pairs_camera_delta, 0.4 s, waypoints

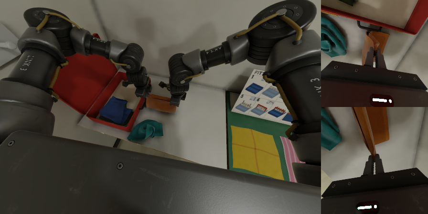R 91 -35 641, 8 29 96, 27 -93 26, 6. L -85 -79 667, 8 29 95, 26 -93 26, 7. Base. Head 10 58. Camera 1498, 0 -53 -85

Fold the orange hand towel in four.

R: position x=-8 y=+41 z=+10 rotation rx=-1.9 ry=-0.5 rz=+0.2 grip=-1 | L: position x=-10 y=+41 z=+10 rotation rx=-0.4 ry=-0.2 rz=+0.2 grip=-1 | base forward=+0 left=+0 turn_left=+0.0 | head pan=+0.3 tilt=-0.6
